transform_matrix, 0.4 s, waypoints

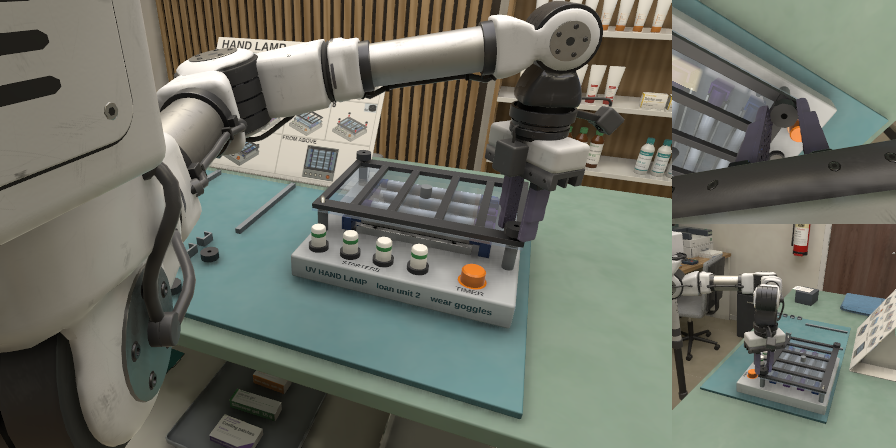R 706 -216 116, 0 0 -100, -73 -68 0, 27. Base. Camera 145 -184 394, 82 32 -48, 36 -93 1
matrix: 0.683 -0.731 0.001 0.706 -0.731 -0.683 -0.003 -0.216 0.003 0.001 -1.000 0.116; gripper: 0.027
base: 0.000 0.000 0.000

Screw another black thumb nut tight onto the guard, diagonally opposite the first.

matrix: 0.637 -0.771 0.001 0.706 -0.771 -0.637 -0.004 -0.216 0.003 0.002 -1.000 0.116; gripper: 0.042
